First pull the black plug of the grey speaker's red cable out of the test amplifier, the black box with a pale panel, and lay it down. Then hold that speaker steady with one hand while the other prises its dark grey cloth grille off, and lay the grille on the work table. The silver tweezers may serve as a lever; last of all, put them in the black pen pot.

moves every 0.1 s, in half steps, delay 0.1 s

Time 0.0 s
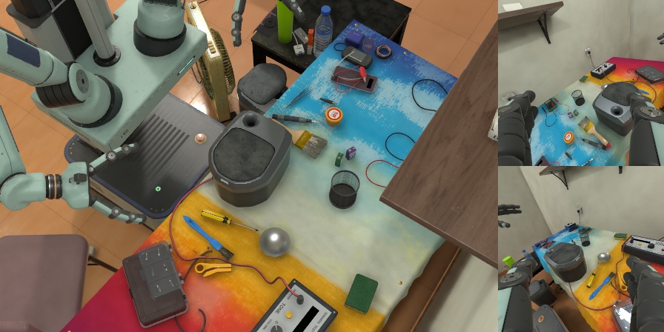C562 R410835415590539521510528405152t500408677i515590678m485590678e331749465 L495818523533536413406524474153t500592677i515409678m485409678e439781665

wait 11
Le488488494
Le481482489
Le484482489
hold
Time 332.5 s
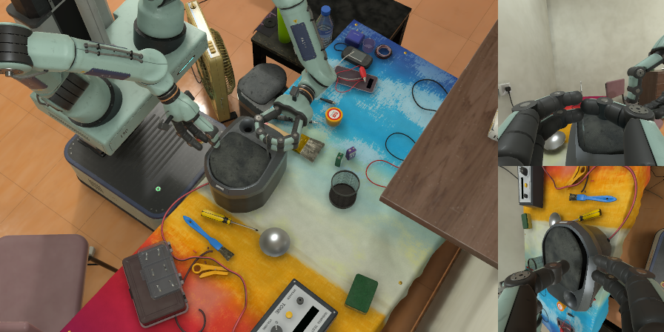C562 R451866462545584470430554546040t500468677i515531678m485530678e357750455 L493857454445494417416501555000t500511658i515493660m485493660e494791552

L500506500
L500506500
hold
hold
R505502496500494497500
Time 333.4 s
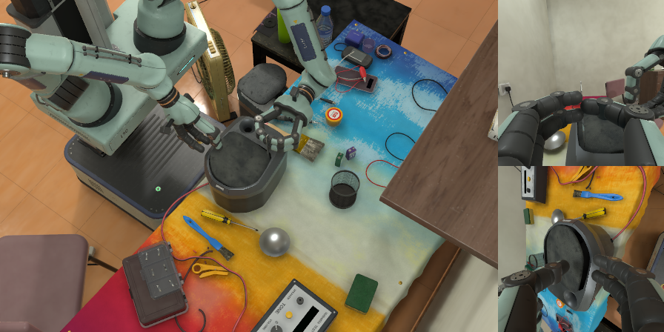C562 R453866460550582473427557539040t500468677i515531678m485530678e355751454 L493857454445494417416501555000t500511658i515493660m485493660e494791552

R512504486499484496500
R510502490499490498500
R508500494
R508500497
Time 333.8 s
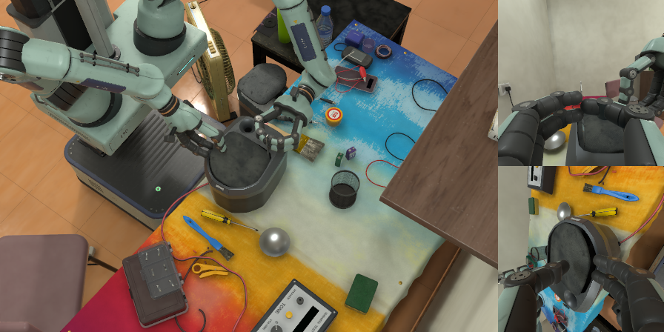C562 R455867457554581477425559531040t500468677i515531678m485530678e355751453 L493857454445494417416501555000t500511658i515493660m485493660e494791552

R506500498
hold
hold
hold
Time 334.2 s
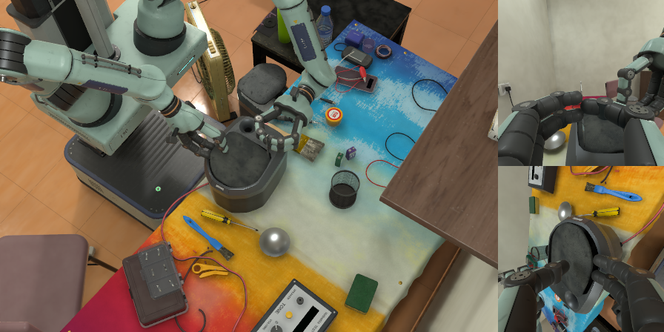C562 R456867457554581477425559531040t500468677i515531678m485530678e356751453 L493857454445494417416501555000t500511658i515493660m485493660e494791552

R502500499
R503500498
R504500499
R504498499i500499500
R504498499
R505500496i500497500
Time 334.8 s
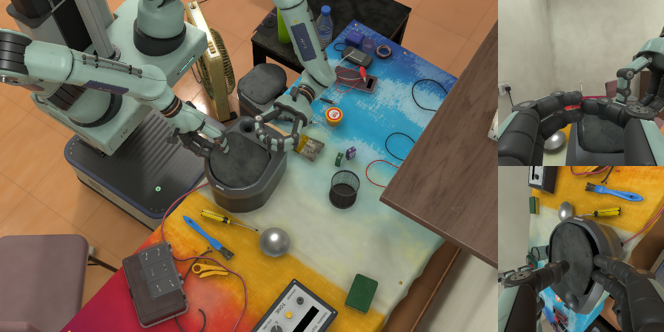C562 R457867457554581477425559531040t500468677i515532678m485531678e356752452 L493857454445494417416501555000t500511658i515493660m485493660e494791552

hold
R502500499i500495500
hold
Ri500496499
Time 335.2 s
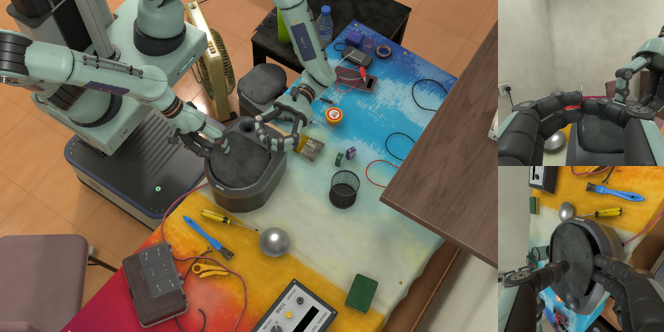C562 R457867456554581477425559531040t500468677i515530679m485531678e356752452 L493857454445494417416501555000t500511658i515493660m485493660e494791552

hold
Ri500498498
R503500500500500497500i500500499
R506498498499500496500i500502499
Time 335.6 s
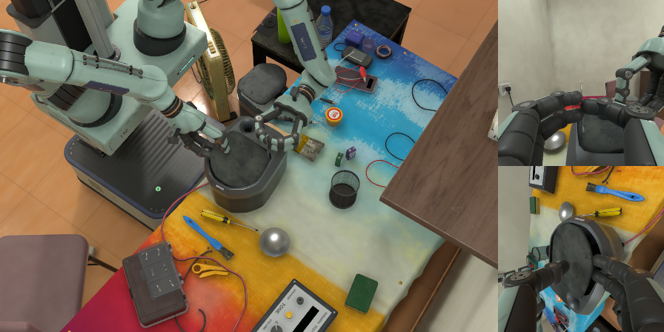C562 R457867457554581477425559531039t500468677i515529678m485531678e356752452 L494857454445494417416501555000t500511658i515493660m485493660e494791552

R506498498499500496500i500504500
R508498497498500497500i500503501
R506496498496500495500
R506494498498500494500i500499501m500498500
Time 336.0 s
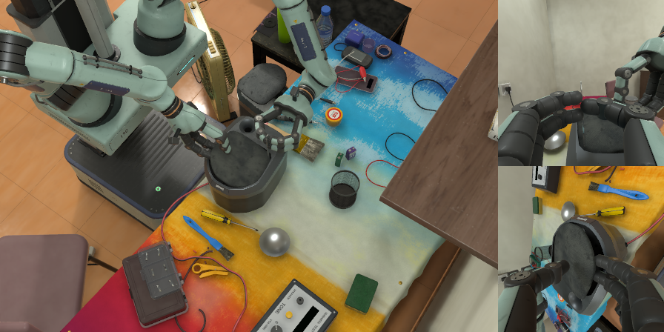C562 R459867456557579476427561530042t500468677i515533678m485532678e357752452 L494857454445494417416501555000t500511658i515493660m485493660e494791552

R505494496i500498500m500497500
R505494496499500496500m500495499
Ri500497499m500492498
R502496499i500495499m500491498
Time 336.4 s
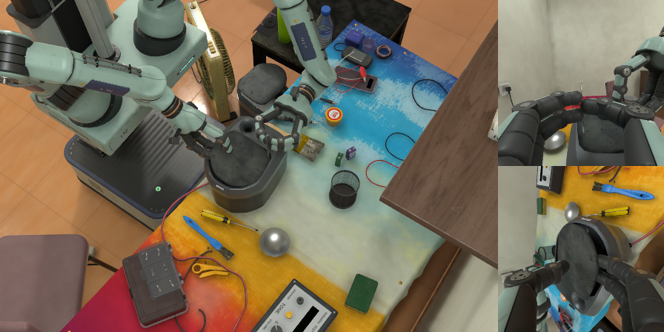C562 R459866456560577476429564529042t500468677i515532678m485533679e356752452 L494857455445494417416501555000t500511658i515493660m485493660e494791552

Ri500493499
Ri500493499m500491498
hold
hold
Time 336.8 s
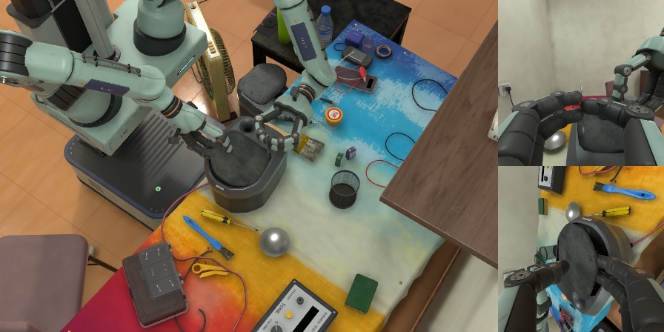C562 R459865456560577476429564529039t500468677i515529678m485530678e356752452 L494857455445494417416501555000t500511658i515493660m485493660e494791552

R502498499499500498500 L497504500
L497502500
R503496498499500498500
R503496498498500497500
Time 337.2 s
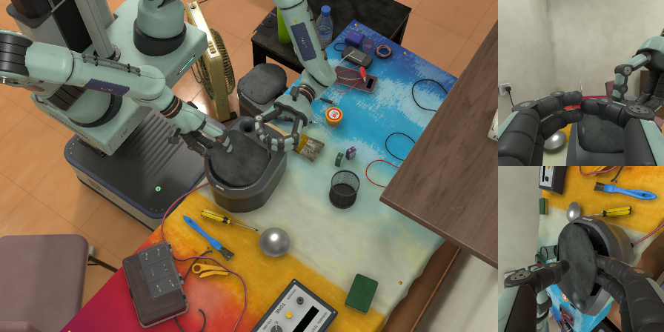C562 R460865456560576475430565529038t500468677i515528678m485529678e356752452 L494857454445494417416501555000t500511658i515493660m485493660e494791552

R503494498499500496500
R503494498499500496500
R503492498498500494500 L498500501
hold
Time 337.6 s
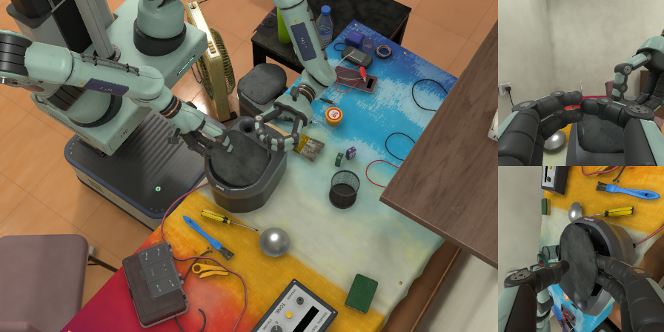C562 R460865456562574475431567528038t500468677i515528678m485530678e356752452 L494857454445494417416501555000t500511658i515493660m485493660e494791552

hold
L497502500501500502500
Ri500503500m500500499
Ri500505500
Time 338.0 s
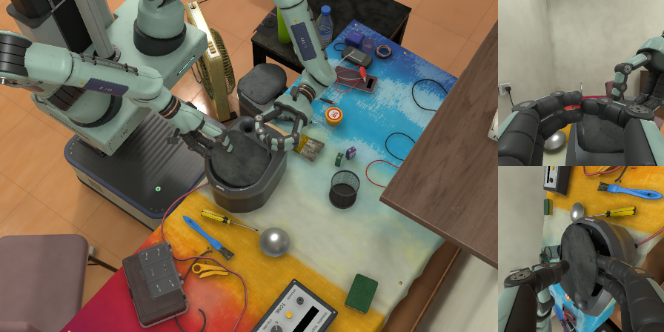C562 R460864455563573474432568528039t500468677i515529678m485531678e356752452 L494857454445494416416501555000t500511658i515493660m485493660e494791552

Ri500505500
Ri500501499m500494499
R500500500501500502500i500497499m500492499
R500504500501500504500i500493499
